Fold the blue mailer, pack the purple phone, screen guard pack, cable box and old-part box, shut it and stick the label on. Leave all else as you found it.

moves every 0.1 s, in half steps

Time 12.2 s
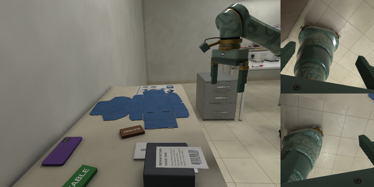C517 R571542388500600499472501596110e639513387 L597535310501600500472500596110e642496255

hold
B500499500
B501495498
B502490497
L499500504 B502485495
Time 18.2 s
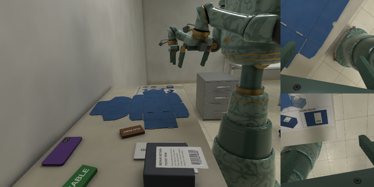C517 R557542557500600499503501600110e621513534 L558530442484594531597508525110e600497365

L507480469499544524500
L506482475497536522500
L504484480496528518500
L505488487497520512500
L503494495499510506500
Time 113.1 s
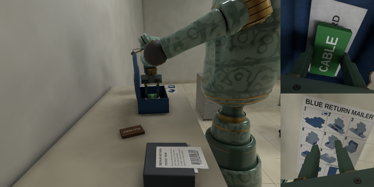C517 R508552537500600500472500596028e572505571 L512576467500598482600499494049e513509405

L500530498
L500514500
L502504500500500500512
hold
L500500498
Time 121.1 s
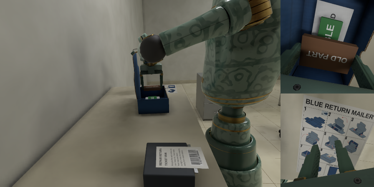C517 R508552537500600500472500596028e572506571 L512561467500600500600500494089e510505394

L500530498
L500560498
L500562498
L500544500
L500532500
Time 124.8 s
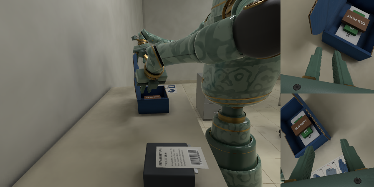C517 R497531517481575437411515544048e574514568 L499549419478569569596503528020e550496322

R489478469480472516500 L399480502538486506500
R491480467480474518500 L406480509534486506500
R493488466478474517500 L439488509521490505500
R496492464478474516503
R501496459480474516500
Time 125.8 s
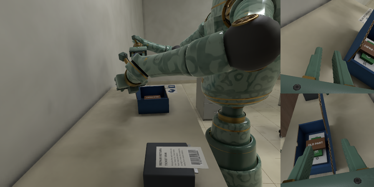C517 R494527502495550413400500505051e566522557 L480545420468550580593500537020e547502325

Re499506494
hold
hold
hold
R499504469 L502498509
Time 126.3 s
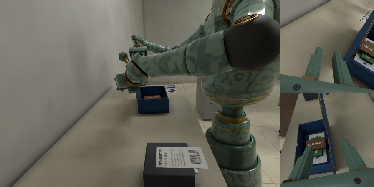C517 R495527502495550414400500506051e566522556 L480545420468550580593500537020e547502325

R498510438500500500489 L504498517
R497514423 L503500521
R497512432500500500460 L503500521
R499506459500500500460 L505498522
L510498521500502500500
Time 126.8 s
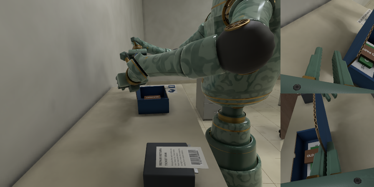C517 R494530486496550414400500505003e563526549 L481545425468550580593500537020e545504327

R500500498 L531500519500516500500
L551500518500532500513
L554498525500540500500
L545498537500540500517
R500500500 L528500558500536500500
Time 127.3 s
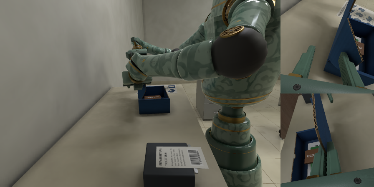C517 R494530486497550414400500504003e563526549 L491545432489550586599500512045e543507329

L513500577500530498505
L501498586500520500500e444528565
L496496581500512500500e452518559
L497498551e471510537
L500500518
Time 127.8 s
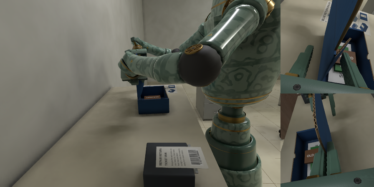C517 R494530487496550414400500505003e563526549 L493545450506550586600500494050e531513343

hold
L500498500500500500460
L500498500500500500460
L498498500500498500462
hold
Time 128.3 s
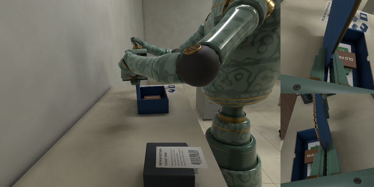C517 R494530486495550414400500506003e563527549 L493545451505550586600500494008e531513344

hold
hold
hold
hold
R502494517500502500500
R502488537500506500521
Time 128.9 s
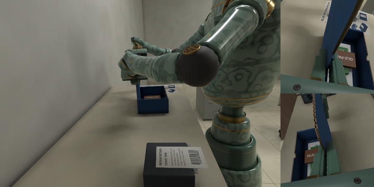C517 R494530487495550414400500506003e564527549 L493545451506550586600500493008e531513344

R501480568500514500500
R497474587500522500511
R481486567500526500500
R465500547500530500500
R461520536500532500500
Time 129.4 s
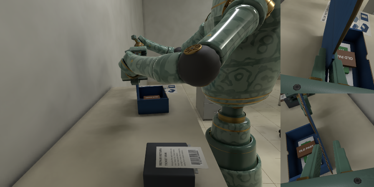C517 R490527504478550416403500526022e570525557 L493545450505550586600499495008e531513343

R468540532500532500500
R482566525500530500497e537544484
R500580518500522500500
R529560500500498502500
R553530483502474502513
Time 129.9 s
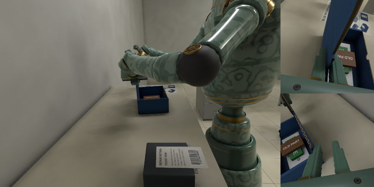C517 R488542509463549421409500542019e578533555 L493545450505550586600499495008e531513343

R554510469502462500500
R541506456500460498513
R520502437500464500500
R503500423500470500505
R493498414500478500500
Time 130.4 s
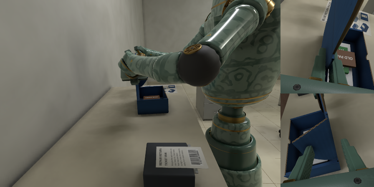C517 R496544496490550414401500511050e572532552 L492545450505550586600499495008e531513343

R489496422500488500500
R493496451
R498498481
R500498498500500500500
R500498500500500500460
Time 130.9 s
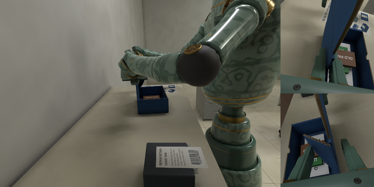C517 R495543485495550414400500505050e567532546 L492545450505550586600500495008e531513343

R500498500500500500460
R500500500500500500460
hold
hold
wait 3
R501500506
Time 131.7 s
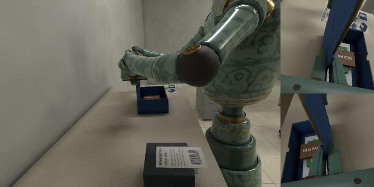C517 R494543485496550414400500505007e566531546 L493545450506550586600500493008e531513344

R498500518500502500526
R500500553
R499496586502502500539
R485472577508502500500
R466446552518500500506
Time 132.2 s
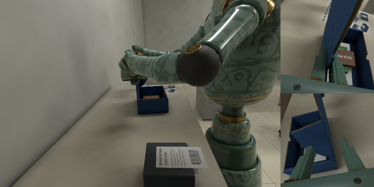C517 R493541499495552415400500505048e566527552 L493545450505550586600500495008e531513343

R451428528525500498500
R444420510529500498506e429420488
R451420491533500499500e432418476
R463424473535500498500e439420472
R479438448533500499500e452432469
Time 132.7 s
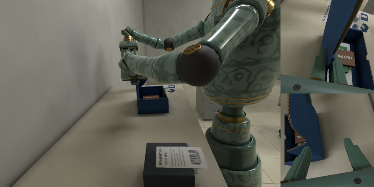C517 R481523501497571430400500505060e549506549 L493545450505550586600499495008e531513344

R494454427529500500500e461452464
R509474414516502500500
R522494413506502499503
R537502428
R549508446
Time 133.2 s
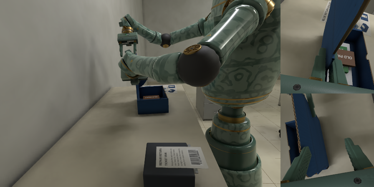C517 R483516480496582443400500506062e544501542 L493545450505550586600500494008e531513343

R551518454
R549532458
R542548470497498493500 L496498501
R534558485498500489497
R528558492498500489500
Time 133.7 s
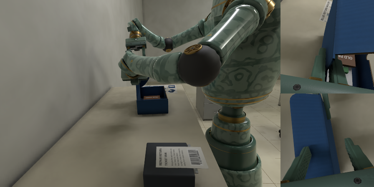C517 R495524472500582443400503505059e548509544 L493545450506551586600501493008e531513343

R524550495497500493500
R515530497499500496500
R506514501
hold
R500504502500500500482
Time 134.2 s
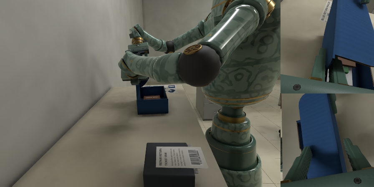C517 R498531471503582442400507505059e550513544 L493545450506550586600500493008e531513343

hold
hold
hold
hold
hold
R514508501500500508500 L506500501503498515500
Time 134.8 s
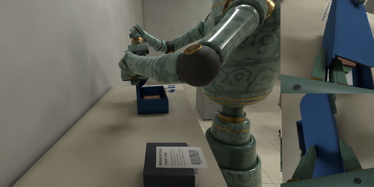C517 R498531471502582442400506506042e550513544 L493545450505550586600501494008e531513343

R525514499500500518500e528534512 L510502500503498531500
R520522501502500519500e529540507 L504504501504498538500
R506526501502500517500 L491506502502498537500
R493530503503500515500 L481508502502498537500
R489530502501500515500 L477510501503498540500
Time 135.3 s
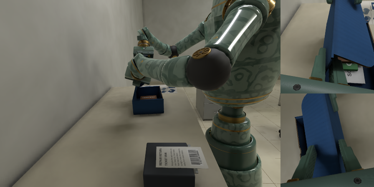C517 R501536471488581443401490506042e556521546 L493546450489547587594534493008e535515340

R485532503501500515500 L477512501503496540500
R483536502503500515500 L475514501504496538500
R479540503503500515500 L473516500504498538500
R477540503503500515500 L473518500502498537500
R474542504503500515500 L473520502502498537500
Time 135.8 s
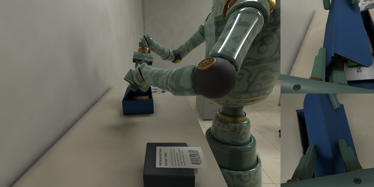C517 R496544471477579443403475505042e561528544 L487550451473538588576565495008e539520341

R474542504503502515503 L475520502502498535500
R481542504501502515500 L483520502503498533500
R487538503501500513500 L492520500501498531500
R495536503502500509500 L502520500502500529500
R500536502503502507500 L510518500502502527500e520520502
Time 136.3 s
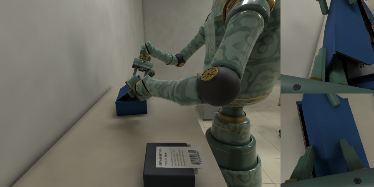C517 R493552471468576444407464505046e566535541 L484556451462526589552586497008e543526342

R502534502501502504500 L512516501502500525500
R502532502502500502505 L512514503503502521500
R500528502502500502500 L510512502502502519500
R498524502501502504504 L508510502503502515500
R500516502 L506502501502502509500
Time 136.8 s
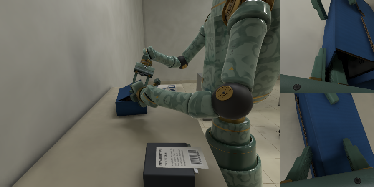C517 R493558471465575444408461505056e570538540 L485559450458518589535594498008e553537346

R500508502500500500497 L505492497502500502517
L513484468
R497504503502500498490 L524484438
L532486421
R503504503500502498508 L533486419500500500500
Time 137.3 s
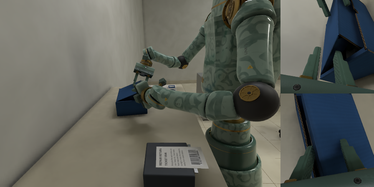C517 R493559471465575444408460505050e570538540 L490556437457518589534594498025e563535339

R520498502500502490500e502500500 L536494414496492499500e564464443
R537492500500500482515 L541500409492482498504
R531494499499498485500 L544502405490476498500
R512498501500500492500 L546502406489476495504
R502502500 L546504406489476495500
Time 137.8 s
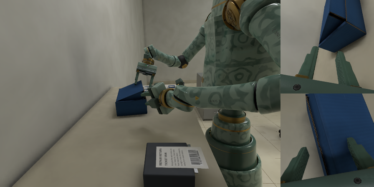C517 R499558471472578444405470506071e571538542 L502556412443526578537593496033e581521324

R500504500499500496500 L544506405490476498504
R504504501 L546506406490474498500e620476503
R504504501500500498500 L548508404488474497504e626478516
R504504501501500496500 L548508404488474497500e629486535
R502504498 L547510402488474497504e632502561
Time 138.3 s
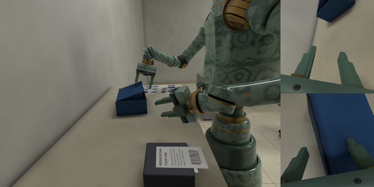C517 R499558471474579444404472506071e570538542 L514558387428535560540591495045e612513325

R502504498501500496500 L549510402490478498500e628518586
R504506501499500494500 L550512405495484497504e610530601
R506512501500500484500 L550512407e578536598
R508522500498500471503 L547512408500498500500e547538582
R507524497499500469500 L546512406e525536563
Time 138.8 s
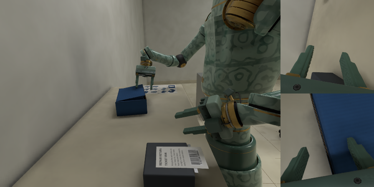C517 R500562471486581443401487506074e568536541 L527561361423538551542591495049e637520348

R502522498498500473500 L544512405e506536546
R500514500 L541512403e491536531
L535512401e478536516
R502502500500500498500 L527510399e466532496
L519508406e466516476
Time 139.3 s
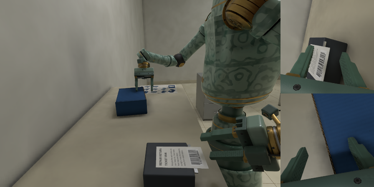C517 R501564471494582443400496506074e565534540 L536563338423538551541591495049e633529354

R500500500 L509504441e479504477
L505502479
hold
hold
L500500500
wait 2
L500500502
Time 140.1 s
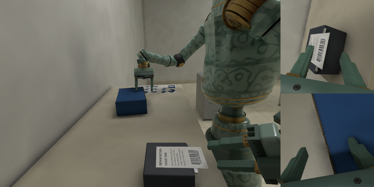C517 R501564471494582443400497506074e565534540 L537564330423538551542591495049e631530351

hold
L500500500
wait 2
R485470519508498500500 L482498506
R466442543516496500493 L464496512
R446450568527494498500 L462496512
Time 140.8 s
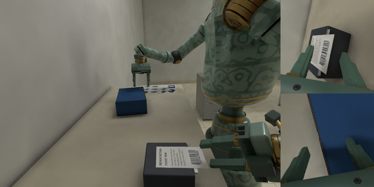C517 R497558476495585448400496504067e560529542 L533563331423538551542591495049e629531350

R436474582533494497487 L472498506
R430484591535494498500 L477500503
R430488593535494498487 L479500501
R428488592535494498500 L487500501
R432488585533494497500
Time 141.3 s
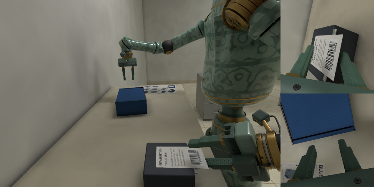C517 R477553502500598479400499497041e546511538 L527564333423538551542591495049e625532349

R459490554523496499500
R487496520
hold
R500500500502500500487 L500498500500500500460
L500498500500500500460
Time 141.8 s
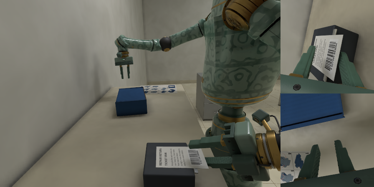C517 R473552506501599486400500496028e542506534 L527563333423538551542591495027e625533349

L500500500500500500460
L502500500500500500488
hold
hold
L496474501
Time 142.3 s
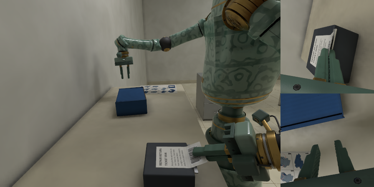C517 R473552506501599486400500496028e542506534 L527563333423538551542591495000e625532349

L491448502
L485438503
L485440503
L483440502
L480444508500500500500
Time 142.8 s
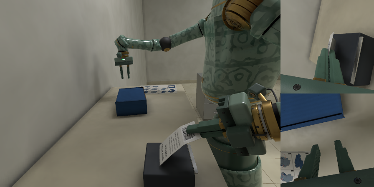C517 R473552506501599486400500496028e542506534 L523547333423538551542591495000e626527344

L462450532500498500500e492486480
L444458557e484496482
L435464571500498502500e471502481
L431468577500498502500
L433470579500498500500
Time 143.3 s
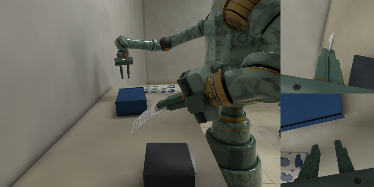C517 R473552506501599486400500496028e542506534 L507537350423539550542590496000e621526338

L436472582500496500500
L438474582
L438476584
L441478587500496502500
L445478588e418520490
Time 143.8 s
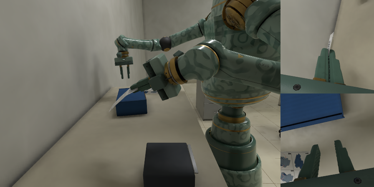C517 R473552506501599486400500496028e542506534 L491532370422539548542590496000e604526330

L447480590500496500500e409530502
L448482593500496500500e402534515
L454486596e405540532
L459492597500496500500e407546547
L465494601e412550564
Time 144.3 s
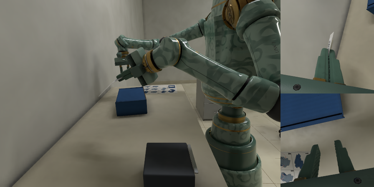C517 R473552506501599486400500496028e542506534 L477528398420539546542591498000e579536336

L471496602500496500500e419552578
L476502605e432550591
L482506607500496500500e446546601
L492512607e462542606
L500516609500498500500
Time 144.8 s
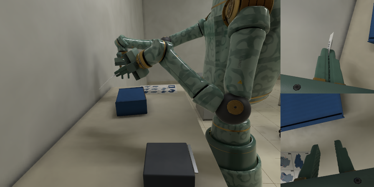C517 R473552506501599486400500496028e542506534 L473530426419539544543591499000e562549360

L507520606500496500500
L513522604
L524528602500498500500
L531532599500496500500
L536538594
